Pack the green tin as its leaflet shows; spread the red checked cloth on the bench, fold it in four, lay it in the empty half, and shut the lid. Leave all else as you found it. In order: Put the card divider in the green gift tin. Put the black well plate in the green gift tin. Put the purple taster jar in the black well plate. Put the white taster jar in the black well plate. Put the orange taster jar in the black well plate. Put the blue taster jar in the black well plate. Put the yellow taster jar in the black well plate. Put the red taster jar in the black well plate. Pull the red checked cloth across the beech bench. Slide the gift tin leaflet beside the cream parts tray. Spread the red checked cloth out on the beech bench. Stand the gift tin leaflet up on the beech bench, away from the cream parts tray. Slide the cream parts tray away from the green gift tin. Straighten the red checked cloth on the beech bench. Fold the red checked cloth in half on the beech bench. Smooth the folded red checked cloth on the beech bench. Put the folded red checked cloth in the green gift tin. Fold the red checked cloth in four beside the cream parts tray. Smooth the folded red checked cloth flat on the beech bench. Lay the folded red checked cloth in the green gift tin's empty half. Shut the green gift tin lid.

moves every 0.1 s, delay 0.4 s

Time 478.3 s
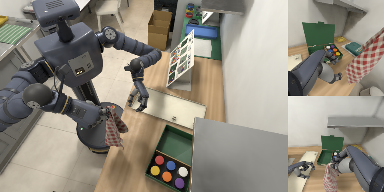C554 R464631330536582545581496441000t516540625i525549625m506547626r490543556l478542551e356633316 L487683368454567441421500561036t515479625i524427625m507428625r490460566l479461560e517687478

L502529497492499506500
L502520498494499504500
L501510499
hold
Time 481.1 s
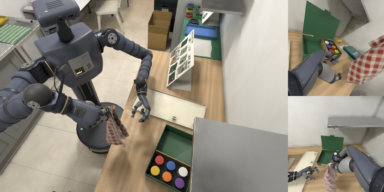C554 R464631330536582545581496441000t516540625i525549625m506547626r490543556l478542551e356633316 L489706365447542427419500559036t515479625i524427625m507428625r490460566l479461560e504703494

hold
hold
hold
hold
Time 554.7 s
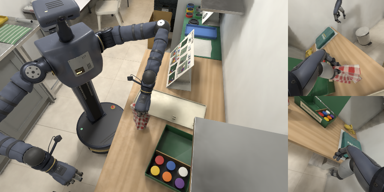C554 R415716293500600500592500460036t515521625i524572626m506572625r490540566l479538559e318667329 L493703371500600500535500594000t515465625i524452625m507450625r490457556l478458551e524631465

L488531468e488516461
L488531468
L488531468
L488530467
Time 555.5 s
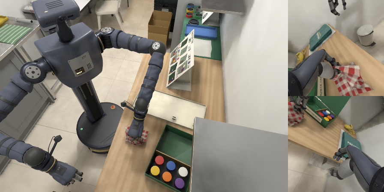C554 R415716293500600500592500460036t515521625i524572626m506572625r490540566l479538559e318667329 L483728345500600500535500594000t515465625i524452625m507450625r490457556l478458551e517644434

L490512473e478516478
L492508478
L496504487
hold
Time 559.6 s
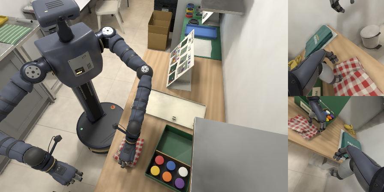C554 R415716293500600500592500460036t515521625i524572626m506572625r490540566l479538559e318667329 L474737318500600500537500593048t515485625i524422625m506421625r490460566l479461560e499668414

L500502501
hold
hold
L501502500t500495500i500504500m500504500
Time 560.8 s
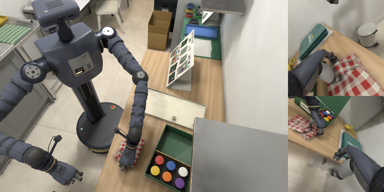C554 R415716293500600500592500460036t515521625i524572626m506572625r490540566l479538559e318667329 L474745316501600501541498591040t515483625i524428625m506428625r490460566l479461560e494674412

Lt500493499i500505500m500505500
Lt500493500i500505500m500505500
Li500506500m500505500
Lt500494500i500506500m500505500
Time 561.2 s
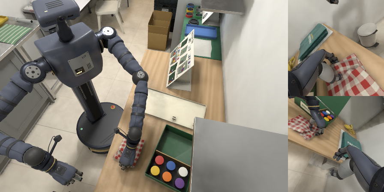C554 R415716293500600500592500460036t515521625i524572626m506572625r490540566l479538559e318667329 L474745316501600502541498591031t515480625i524434625m506434625r490460566l479461560e494674412

Lt500492499i500506500m500505500
Lt500491499i499506500m500505500
Li499507500m500506500
Lt500498499i500507499m500506499
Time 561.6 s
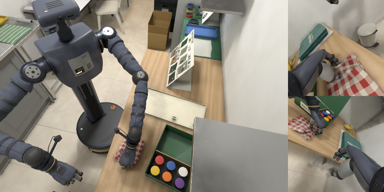C554 R415716293500600500592500460036t515521625i524572626m506572625r490540566l479538559e318667329 L474745316501600501541498591021t515476625i524440626m506440625r490460566l479461560e494674412

Li500508498m500507499
Lm500507499
Lt501498500m500507499
Lt502485497i497506498m499506497r500500499l500500499
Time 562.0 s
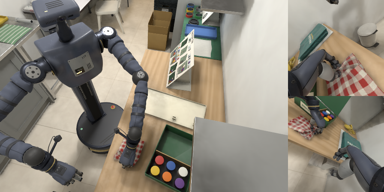C554 R415716293500600500592500460036t515521625i524572626m506572625r490540566l479538559e318667329 L473745316501600501541498591011t514472625i524447627m506445626r490460566l479461560e494674412

Lt503473492i496510495m498510493r500500497l501500497
Lt504465486i494514493m498515490
Lt504470487i495514493r500500497l501499497
Lm500513492r500500497l501500497
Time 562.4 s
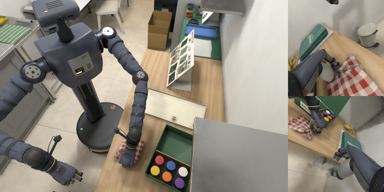C554 R415716293500600500592500460036t515521625i524572626m506572625r490540566l479538559e318667329 L473745316501600501542499591007t514473625i524453625m507451626r490460566l479461560e494674412

Lt504471488m499514492l500500498
Lr500500497l500500498
Ll500500498
Lt504471488r500499497l500499498
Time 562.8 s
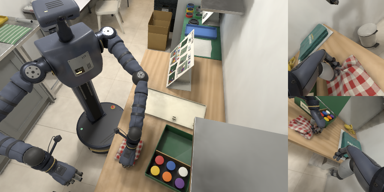C554 R415716293500600500592500460036t515521625i524572626m506572625r490540566l479538559e318667329 L473745316501600501542499591000t514466623i524453625m505452624r490460562l479461556e494674412

L500502502m498514491l500499498
L501497503
L503490505m498515491r499499499l500499499
L504483506r499499499
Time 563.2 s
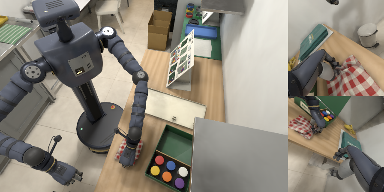C554 R415716293500600500592500460036t515521625i524572626m506572625r490540566l479538559e318667329 L473745316501600501542499591000t514465623i523453625m507452625r491460559l479461553e494674412

L503479506t504471487l500499499e513484506
L502481506r500499499e511485505
L502484505e509488505
L502490503
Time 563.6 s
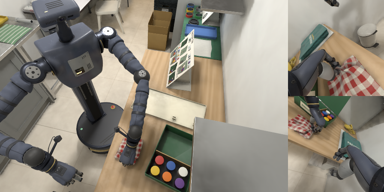C554 R415716293500600500592500460036t515521625i524572626m506572625r490540566l479538559e318667329 L474742317501600501541499591000t514465624i523452625m506452625r490458557l479459552e496673413

hold
hold
hold
L499500500
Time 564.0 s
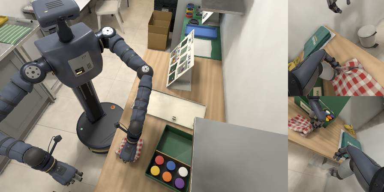C554 R415716293500600500592500460036t515521625i524572626m506572625r490540566l479538559e318667329 L475735319501600501541499591000t514465623i523452625m506453625r490458556l478458551e501667415

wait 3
L500499501
L502492505
L505484509
L507477513
L507475515
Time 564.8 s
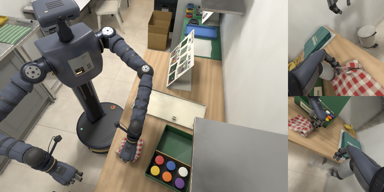C554 R415716293500600500592500460036t515521625i524572626m506572625r490540566l479538559e318667329 L475735319501600501542499591000t514465623i523452625m506453625r490457556l478458551e501666415

L506476514
L505481511
L503489506
hold
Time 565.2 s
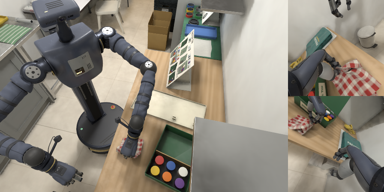C554 R415716293500600500592500460036t515521625i524572626m506572625r490540566l479538559e318667329 L477727324501600501542499591000t514465623i523452625m506453625r490457556l478458551e505663419

hold
hold
hold
hold
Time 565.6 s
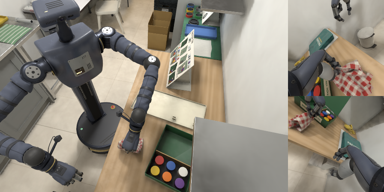C554 R415716293500600500592500460036t515521625i524572626m506572625r490540566l479538559e318667329 L479721327501600501541499591000t514465623i523452625m506453625r490457556l478458551e510658424

L501494504e503494503
L503488507e506490507
L505484509e508490511
L505484511e508489510
L505484510
L504487508
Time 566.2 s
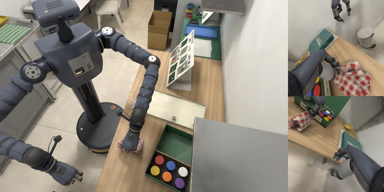C554 R415716293500600500592500460036t515521625i524572626m506572625r490540566l479538559e318667329 L479719328501600501542499591000t514465623i523452625m506453625r490457556l478458551e510657424

L501492504
hold
L500500500
hold
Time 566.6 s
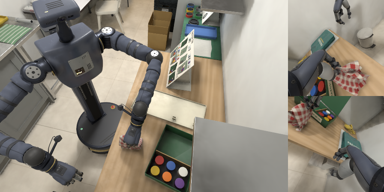C554 R415716293500600500592500460036t515521625i524572626m506572625r490540566l479538559e318667329 L481713332501600501541499591000t514465623i523452625m506453625r490457556l478458551e514653428

hold
hold
hold
hold
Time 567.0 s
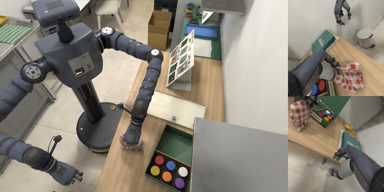C554 R415716293500600500592500460036t515521625i524572626m506572625r490540566l479538559e318667329 L481711333501600501541499591000t514465623i523452625m506453625r490457556l478458551e514652429

hold
hold
hold
hold
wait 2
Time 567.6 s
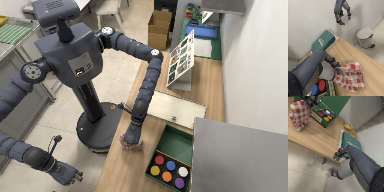C554 R415716293500600500592500460036t515521625i524572626m506572625r490540566l479538559e318667329 L481711333501600501542499591000t514465623i523452625m506453625r490457556l478458551e514652429

hold
hold
hold
hold
L502490504
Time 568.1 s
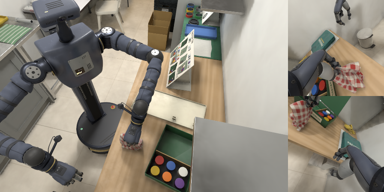C554 R415716293500600500592500460036t515521625i524572626m506572625r490540566l479538559e318667329 L481711333501600501542499591000t514465623i523452625m506453625r490457556l478458551e514652429

L504479507500499500500
L508474511499493500500
L511475513499487500500
L513482513499483500500
L513490511500482500500e506482515
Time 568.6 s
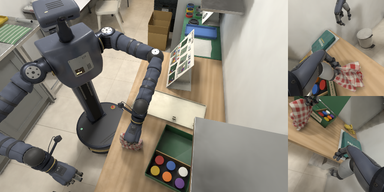C554 R415716293500600500592500460036t515521625i524572626m506572625r490540566l479538559e318667329 L482709334501600501541499591000t514465623i523452625m506453625r490457556l478458551e515651430

L512495509500482500500
L511496508500482500500
L511497509500481500500
L512497509499481500500
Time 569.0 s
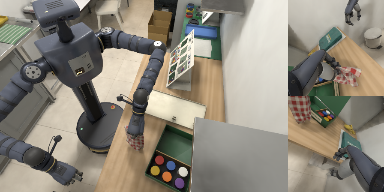C554 R415716293500600500592500460036t515521625i524572626m506572625r490540566l479538559e318667329 L486700339500600500523500597000t514465623i523452625m506453625r490457556l478458551e518644437

L512497509499482499500
L511498508500482499500e500493503
L511498508500481500500e500492503
L512497508500481500500
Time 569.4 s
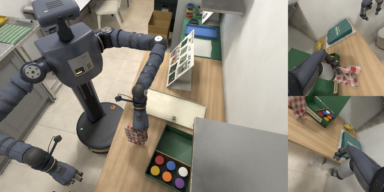C554 R415716293500600500592500460036t515521625i524572626m506572625r490540566l479538559e318667329 L491698343500600500496500600000t514465623i523452625m506453625r490457556l478458551e520639441

L512497509500482500500
L512498509500482500500
L511498509499482499500
L511498508500482499500
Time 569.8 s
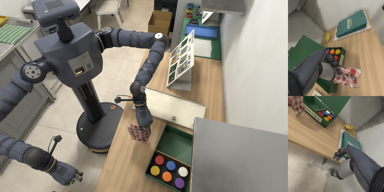C554 R415716293500600500592500460036t515521625i524572626m506572625r490540566l479538559e318667329 L496697346501600499469502595000t514465623i523452625m506453625r490457556l478458551e520636443

L511498508500481500500
L511497508500481500500e498494498
L511497509500482499500e497494496
L511497509500482499500e498496497
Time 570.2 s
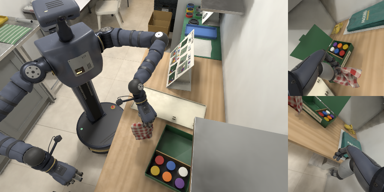C554 R415716293500600500592500460036t515521625i524572626m506572625r490540566l479538559e318667329 L501696350502600498445503583000t514465623i523452625m506453625r490457556l478458551e521635445

L511498508500482500500e498498496
L511498508500483500500e498498496
L509499506500486500500e498498496
L506499504500490499500
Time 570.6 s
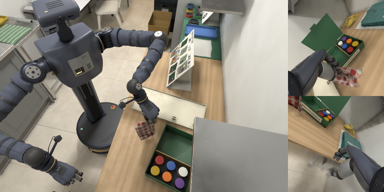C554 R415716293500600500592500460036t515521625i524572626m506572625r490540566l479538559e318667329 L506695354503600499424503565000t514465623i523452625m506453625r490457556l478458551e520634444

L502499502
L500499501500499500500
hold
hold
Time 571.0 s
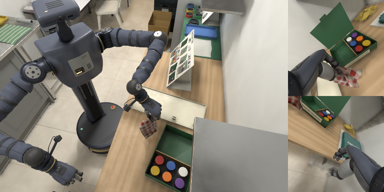C554 R415716293500600500592500460036t515521625i524572626m506572625r490540566l479538559e318667329 L511695357503600499411503546000t514465623i523452625m506453625r490457556l478458551e519633442

hold
hold
hold
hold
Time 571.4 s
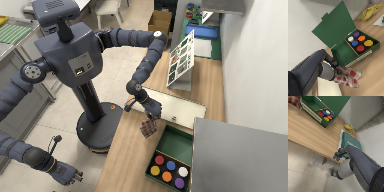C554 R415716293500600500592500460036t515521625i524572626m506572625r490540566l479538559e318667329 L511694357503600499410503544000t514465623i523452625m506453625r490457556l478458551e519633442

hold
hold
hold
hold
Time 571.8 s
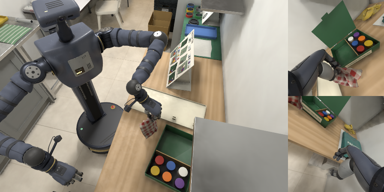C554 R415716293500600500592500460036t515521625i524572626m506572625r490540566l479538559e318667329 L511695357503600499410503544000t514465623i523452625m506453625r490457556l478458551e519633442

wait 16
L508504497499500499500
L517509492499500498500
L527514488499500498500
L532517485499500497500
L534519484498499496500e499513493
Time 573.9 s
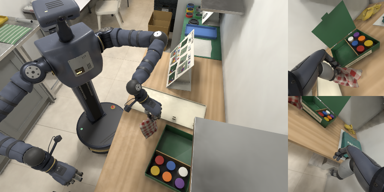C554 R415716293500600500592500460036t515521625i524572626m506572625r490540566l479538559e318667329 L511695357503600499410503544000t514465623i523452625m506453625r490457556l478458551e519633442

L533520484498500496500e498512492
L531522485498500496500e497513490
L530525485497500496500
L528528486497500496500
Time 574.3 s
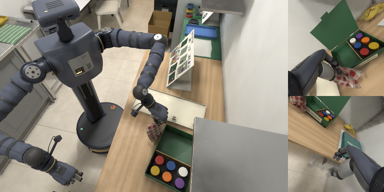C554 R415716293500600500592500460036t515521625i524572626m506572625r490540566l479538559e318667329 L521700352506600497410507544000t514465623i523452625m506453625r490457556l478458551e519637441

L526530488497500495500
L522532489497500495500
L518534491497500495500e493521488
L514536493498500496500
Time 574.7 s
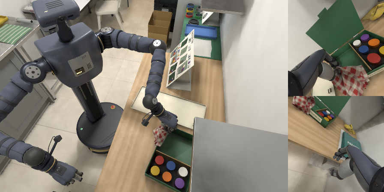C554 R415716293500600500592500460036t515521625i524572626m506572625r490540566l479538559e318667329 L535709345511599495411513543000t514465623i523452625m506453625r490457556l478458551e518643437

L511536494498500496500
L511535494497500495500
L514531494497500495500
L518522492497500495500
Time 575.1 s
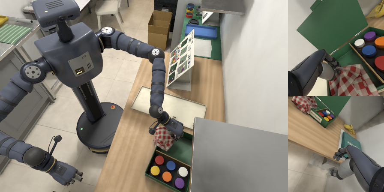C554 R415716293500600500592500460036t515521625i524572626m506572625r490540566l479538559e318667329 L545723341518598492412520543000t514465623i523452625m506453625r490457556l478458551e516652432

L521513489497500495500
L523507488497500495500
L523505489498500495500
L521503490498500495500
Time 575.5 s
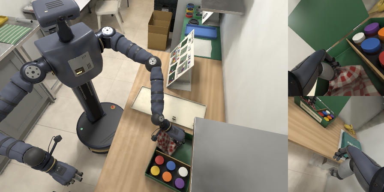C554 R415716293500600500592500460036t515521625i524572626m506572625r490540566l479538559e318667329 L551738338524597489413526542000t514465623i523452625m506453625r490457556l478458551e512663427

L517502491498500496500
L510501495
L503501498499500499500
hold
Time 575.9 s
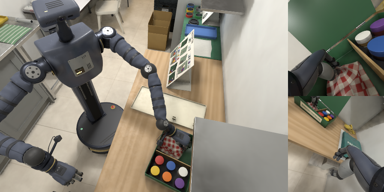C554 R415716293500600500592500460036t515521625i524572626m506572625r490540566l479538559e318667329 L561742333530594486415533541000t514465623i523452625m506453625r490457556l478458551e505671421

hold
hold
hold
hold
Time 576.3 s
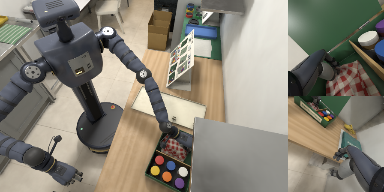C554 R415716293500600500592500460036t515521625i524572626m506572625r490540566l479538559e318667329 L565742331533593484416537541000t514465623i523452625m506453625r490457556l478458551e499675417

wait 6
Lt504472489i495515493m498513492
Lt503482493i498505497m500504495r500501502l500501501
Lt501497499i500491501m500490500r500502506l501502506
Lt501506501i500484501m500485501l501502505
Lt500510502i500485501m499483501l500501503
Li500489500m499489501r500500502l500500502
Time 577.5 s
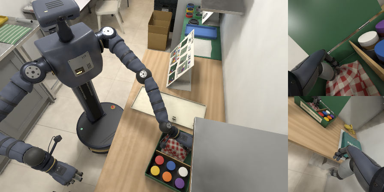C554 R415716293500600500592500460036t515521625i524572626m506572625r490540566l479538559e318667329 L565742331534593484417537541000t514465624i524452625m506453625r490457556l478458551e499675417

Lt500504501i500496500m500496500r500500502
Lt500502500r500500502
Lt500502500r500500502l500500502
Lr500500502
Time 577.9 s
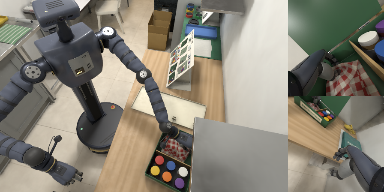C554 R415716293500600500592500460036t515521625i524572626m506572625r490540566l479538559e318667329 L565742331534593484417537541015t515468624i524438626m507438625r490459562l479461556e499675417

Lr500500502
Lt500502500l501500501
L500498501
L500492501t500502500
L500484500e511484505
L499477501t500499500
